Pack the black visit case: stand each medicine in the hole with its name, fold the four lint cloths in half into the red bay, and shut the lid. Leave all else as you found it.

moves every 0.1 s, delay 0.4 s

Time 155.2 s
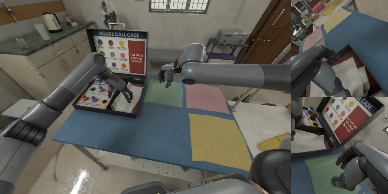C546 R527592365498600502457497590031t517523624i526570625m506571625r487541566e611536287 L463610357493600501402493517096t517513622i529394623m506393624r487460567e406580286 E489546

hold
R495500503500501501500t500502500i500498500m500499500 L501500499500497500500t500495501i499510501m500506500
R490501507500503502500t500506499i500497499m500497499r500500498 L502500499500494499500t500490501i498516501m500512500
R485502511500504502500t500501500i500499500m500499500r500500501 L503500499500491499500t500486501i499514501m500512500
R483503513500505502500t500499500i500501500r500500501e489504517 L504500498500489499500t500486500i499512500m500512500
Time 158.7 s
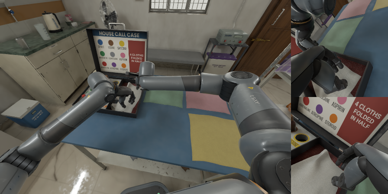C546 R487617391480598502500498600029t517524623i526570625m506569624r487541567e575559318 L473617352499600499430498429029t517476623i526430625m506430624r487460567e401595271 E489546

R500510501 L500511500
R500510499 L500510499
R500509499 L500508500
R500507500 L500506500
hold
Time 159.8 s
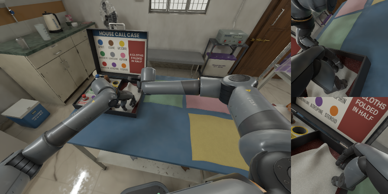C546 R489624392480598504500496600029t517524623i526570625m506569624r487541567e576562318 L474625353499600500430499429029t517476623i526431624m506431624r487460567e402598269 E489546

Rt500503500i500495500m500495500 Li500504500m500505500
Rt500504500i500495500m500495500 Lt500496500i500504500m500505500
Rt500504500i500495500m500495500 Lt500496500i500504500m500505500
Rt500504500i500495500m500495500 Lt500496500i500504500m500505500
Rt500504500i500495500m500495500 Lt500496500i500504500m500505500
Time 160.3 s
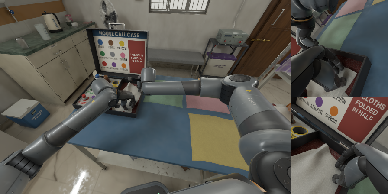C546 R489623392480598504500496600016t517530623i525563625m506561625r487541567e576562317 L474624353499600500430500429016t517470624i525436624m506438625r487460567e402598269 E489546

Rt500504500i499495500m500496500 Lt500496500i500504500m500505500
Rt500504500 Lt500496500i500504500m500505500
Rt500504500 Lt500495500i500504500m500505500
Rt500504500 Lt500495500i500504501m500505500
Rt500502499i500498499m500498499 Lt500494499i500504500
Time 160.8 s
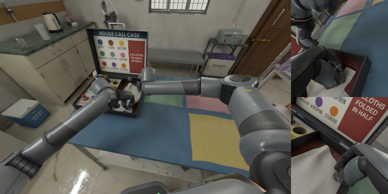C546 R489623392480598504500496600003t517535623i524555625m506554625r487541567e576562317 L474625353499600500429500429004t517464624i524443624m506445625r487460567e402598269 E489546

Rt500506497i500495498m500496498r500500498 Lt500498499i499506499m500501499
Rt501512495i499492497m500494497r500500497 Lt500490497m500505498r500500499
Rt501505499i500497499m500498499 Lt501483494i499507497m500508496r500500497
R500501500t501502500i500499500m500501500r500500498 L499502500t502481494i499508497
R500493500499500499500t500494501i501507501m500509502 L499498500499499500500t501492497i500498500m500498499r500500499
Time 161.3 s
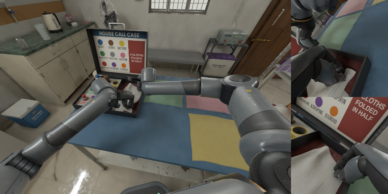C546 R489623392480598504500496600000t517540624i524552625m506551625r487541567e576562317 L474624353499600500429500429000t517462625i524447626m506450626r487460567e402597269 E489546

R499483500499498498500t500480502i502517502m500524503r500500501 L499493500499498500500t500513500i502481501m500482501r500500501
R499473500500497497500t500474501i502526501m500526501r500499503 L500487502500497500500t500525500i503469500m500466500r500500503
R501468499500497497500t500475499i502525499m500525499e501479502 L501483502500496500500t500529500i502477499
R505466499499496497500i502517498 L502487502500495500500t500520499i501485498m500481499
R510469497499495496500t500493499 L502494502500493500500i501494499
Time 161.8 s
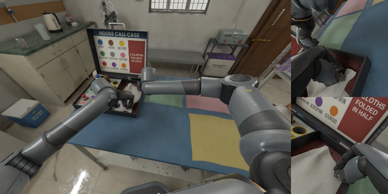C546 R490622391480598503500497600000t517540623i524553625m506552624r487541564e576562317 L474624352499600499430499429000t517461624i524447626m506451625r487460564e402597269 E489546

R520477495500493496500 L502497503500493500500
R527485492500491497500 L501498502500494500500t500501500
R530489491500491497500 L502498502500493500500
R531490491500491497500 L502498502500493500500
R531490491500491497500 L501498503500493500500
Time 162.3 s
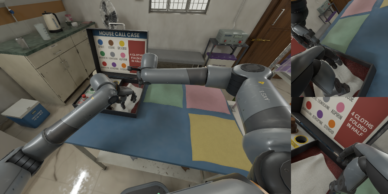C546 R492606391486599501492498600057t517510623i527583625m506583625r487540567e579552317 L474618354499600499437499423056t517490624i527418625m506416625r487460567e403596271 E489546

R532490491500491497500 L501499504500493500500
R532490491500492497500 L502499503500494500500
R532490491499492497500 L502498503501494500500
R531490491499491497500e519485479 L501498503501493501500
R531490491500491497500e518485478 L501499503500493501500
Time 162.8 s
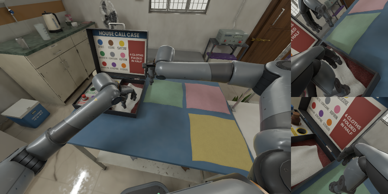C546 R508599386492600500475498597058t517510623i527584624m506584625r487540567e593546309 L475617355500600499447499415058t517491623i527416625m506416625r487460567e404597272 E489546

R532490491500492497500 L502499503500493500500
R531490491499492498500 L502499503500494500500
R523493493499493498500 L501499502500495500500
R514495496500496498500 L501499502500497500500
R507497498 L500500501
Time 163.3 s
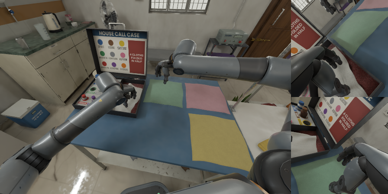C546 R526594380497600500459499591058t517510623i527584624m506584625r487540567e605539297 L476616357499600499459499409058t517491623i527416625m506416625r487460567e407598273 E489546

hold
hold
hold
L500506500
L500512500
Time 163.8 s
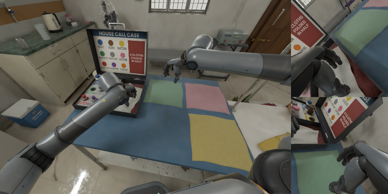C546 R537590377501600499450501587058t517510623i527584624m506584625r487540567e610535289 L477616358500600499466499406058t517491623i527416625m506416625r487460567e409598274 E489546

L500517500
L500518500
L500516500499499500500
L500510500
L500505499500500500500
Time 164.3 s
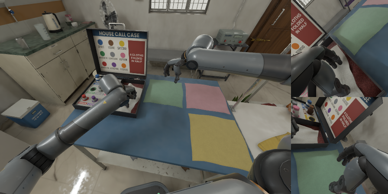C546 R537590377501600499450501587058t517510623i527584624m506584625r487540567e610535289 L476619358500600499466499406058t517491623i527416625m506416625r487460567e409599274 E489546

L500504499
hold
hold
Lt500494500i500505500m500505500
hold
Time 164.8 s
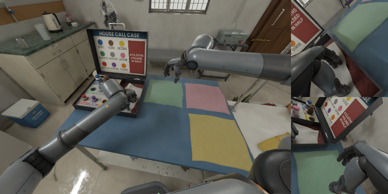C546 R537590377501600499450501587058t517510623i527584624m506584625r487540567e610535289 L476625358500600499466499406059t517491623i527416625m506416624r487460567e409601272 E489546

hold
Lt500496500i500505500m500504501
Lt500496500i500505500m500504501
Li500505500m500504500
Lt500496500i500505500m500505500
Li499505500m500505500
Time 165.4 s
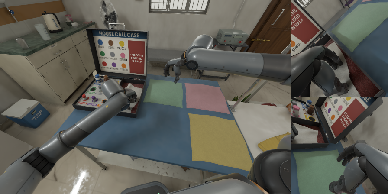C546 R537590377501600499450501587058t517510623i527584624m506584625r487540567e610535289 L477625358500600500466499406049t517485624i527420625m506420624r487460567e409601272 E489546

Lt500496500i499505500m500504500
Lt500496500i499505500m500504500
Lt500496500i499506500m500504500
Lt500496500m500504501
Lt500496500i499506500m500504501
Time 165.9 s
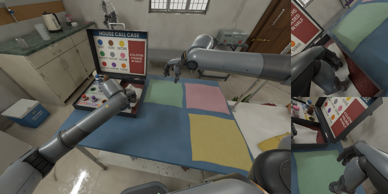C546 R537590377501600499450501587058t517510623i527584624m506584625r487540567e610535289 L477625358500600499466499406037t517480624i526426625m506427624r487460567e409601272 E489546

Lt500496500i499506500m500505500
Lt500496500i499506500m500505500
Lt500496500i499506500m500505500
Lt500495500i499506500m500505500
Lt500495500i499506500m500505500
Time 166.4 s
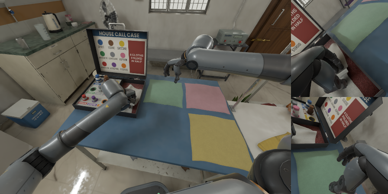C546 R537590377501600499450501587058t517510623i527584624m506584625r487540567e610535289 L477625358500600499466499406025t517475624i525434625m506433625r487460567e409601272 E489546

Lt500495500i499506500m500505500
Lt500495500i499506500m500505500
Lt500495500i499506500m500505500
Lt500495500i499506499m500505500
Lt500494500i500506499m500505500
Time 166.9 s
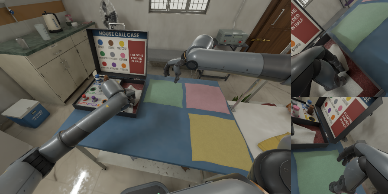C546 R537590377501600499450501587058t517510623i527584624m506584625r487540567e610535289 L477625358500600499466499406010t517468624i524443625m506441624r487460567e409601272 E489546

Lt500496499i500503499m500505500
Lt500497499m500505500
Lt500493498i500504499m500501499
Lt501486497i500506498m500503498r500500499
Lt502480494i499509497m500505497r500500497
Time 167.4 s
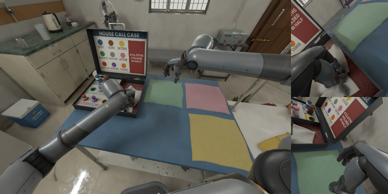C546 R537590377501600499450501587058t517510623i527584624m506584625r487540567e610535289 L477625358500600499466499406002t517466625i524449625m506447625r487460567e409601272 E489546

Lt502477493i499511496m500507496
Lr500500497
Lr500500497
Lr500500497
Lm500508496r500500497
Lr500500497
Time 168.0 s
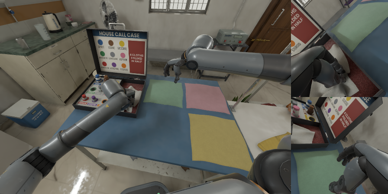C546 R537590377501600499450501587058t517510623i527584624m506584625r487540567e610535289 L477625358500600499466499406000t516465625i524449625m506448625r487460564e409601272 E489546

hold
Lr500499497
hold
L500501499
L500495499r500499499
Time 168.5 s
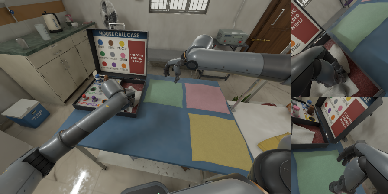C546 R537590377501600499450501587058t517510623i527584624m506584625r487540567e610535289 L477625358500600499466499406000t516465625i524448625m506448625r487460560e409601272 E489546

L501487499t502478492
L502479498r500498499
L504477496
L506478495
L506481495
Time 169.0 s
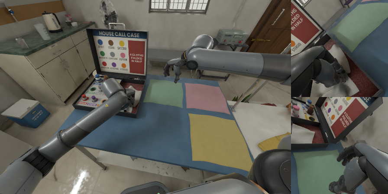C546 R537590377501600499450501587058t517510623i527584624m506584625r487540567e610535289 L477623358499600498466498406000t516465625i524448625m506449624r487458557e409600272 E489546

L504487496
L502492498
hold
hold
hold
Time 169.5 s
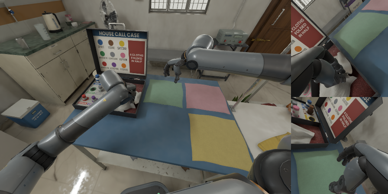C546 R537590377501600499450501587058t517510623i527584624m506584625r487540567e610535289 L479612356500600498466498406000t516465625i524448625m506449624r486457556e410598275 E489546

hold
L504499494
L507498489
L510498485e499501499
L513498482
L514497481
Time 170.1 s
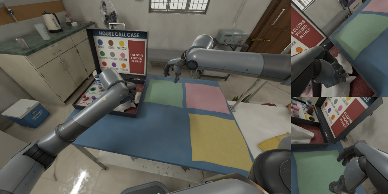C546 R537590377501600499450501587058t517510623i527584624m506584625r487540567e610535289 L480610355500600498466498406000t516465625i524448625m506449624r486457556e410597276 E489546

L514498480
L513498481
L514500481
L515501481
L515502481
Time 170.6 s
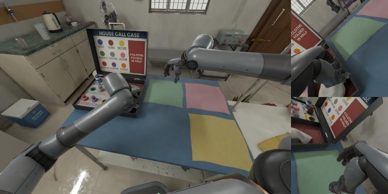C546 R537590377501600499450501587058t517510623i527584624m506584625r487540567e610535289 L486609346500600499466499406000t516465625i524448625m506449624r486457556e411598275 E489546

L515503483
L515504483
L515505483
L516505483
L516505482
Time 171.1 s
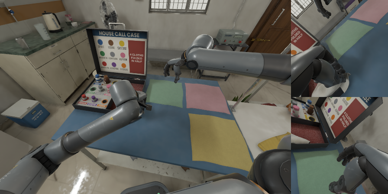C546 R537590377501600499450501587058t517510623i527584624m506584625r487540567e610535289 L494610335500600499466499406000t516465625i524448625m506449624r486457556e414601275 E489546

L514505483
L511504488
L508502492
L504501496
hold
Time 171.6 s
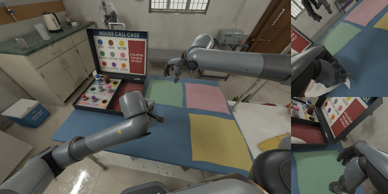C546 R537590377501600499450501587058t517510623i527584624m506584625r487540567e610535289 L503612326500600499466499406000t516465625i524448625m506449624r486457556e418604274 E489546

hold
hold
hold
L505501497500501500500
L510503493500502500500
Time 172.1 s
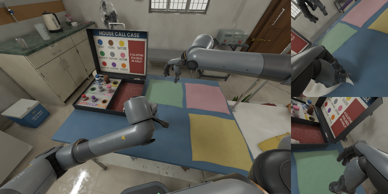C546 R537590377501600499450501587058t517510623i527584624m506584625r487540567e610535289 L506613323499600498466498406000t516465625i524448625m506449624r486457556e420605274 E489546

L515504489500502500500
L519504487500502500500
L520504487500503500500
L520505487500503500500
L520505487500503500500
L520505488500503500500e511498505
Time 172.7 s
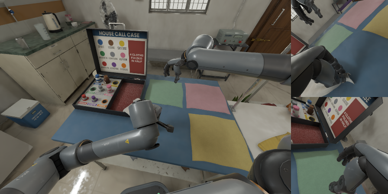C546 R537590377501600499450501587058t517510623i527584624m506584625r487540567e610535289 L511615319499600498464498407000t516465625i524448625m506449624r486457556e422606274 E489546

L520505489500503500500e508493510
L521506490500503500500e507490513
L521506491500503499500e511493510
L521506492500503499500e514497505
L522506492500503500500
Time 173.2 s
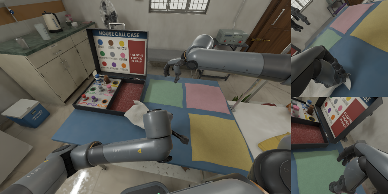C546 R537590377501600499450501587058t517510623i527584624m506584625r487540567e610535289 L522618312499600499459498409000t517465625i524448625m506449624r486457556e429606276 E489546

L522507493500503500500
L522507493
L521507493500502500500
L516505495500503500500
L511503497
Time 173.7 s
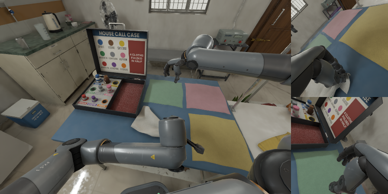C546 R537590377501600499450501587058t517510623i527584624m506584625r487540567e610535289 L534621308499600499454498411000t517465625i524448625m506449624r486457556e436603281 E489546

L505501499
hold
L500500500
hold
R501500499500500501500 L499499500
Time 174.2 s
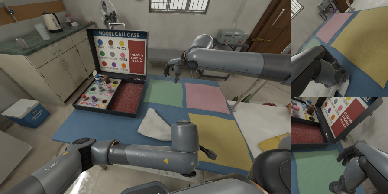C546 R537590377501600499450501587058t517510623i527584624m506584625r487540567e610535289 L543624305498600499451498413000t516465625i524448625m506449624r486457556e444603281 E489546

R504500498500501502500 L496492502501500499500
R507499496500502504500 L493484505503500499500
R511499493500503506500 L490477508505500499500
R514499492501504508500 L488472510506500499500e491489509
R515499492501504508500 L487470510506500499500e487479517
R515499492500504508500 L486469510506500499500e483470522
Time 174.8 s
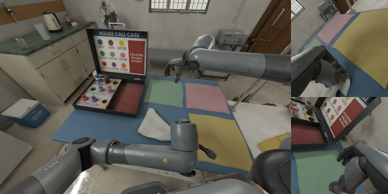C546 R538590376499600499451500587058t517510623i527584624m506584625r487540567e610535288 L542621306500600500450500413000t516465625i524448625m506449624r486457556e444603281 E489546

R514500492500504508500 L486470511506500499500e482466522
R514499492500505508500 L486470512505500500500e482465519
R513500492500505508500 L487471513505500500500e485473513
R513500492500504508500 L488471514506500499500
R511500492500504508500 L488472517507500499500
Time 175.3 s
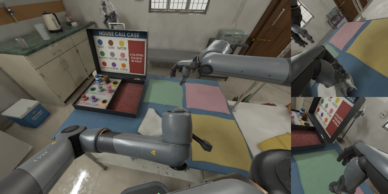C546 R545590372484599501458492590058t517510623i527584624m506584625r487540567e615532277 L535605312502599511451511414000t516465625i524448625m506449624r486457556e437594288 E489546

R510500492500504508500 L488473518507500499500
R508501492500504508500 L488473518506500499500
R507501492500504508500 L488473517506500499500
R506502492499505508500 L488473518507500499500
R505502492498505508500 L488473518507500499500
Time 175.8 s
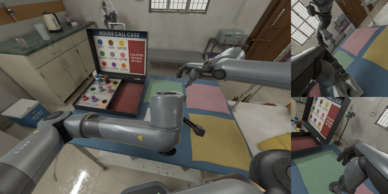C546 R552589368469595504468485594058t517510623i527584624m506584625r487540567e617529267 L528589320503597523451522416000t516465625i524448625m506449624r486457556e430581295 E489546

R504502492498504508500 L488474518506500499500e489488501
R503503492499504508500 L488474519507500499500e491488501
R501503492499504508500 L488475520507500499500i499513495e494496499
R500503492498504508500 L488476521507500498500
R500504493498504508500 L488477523507500498500
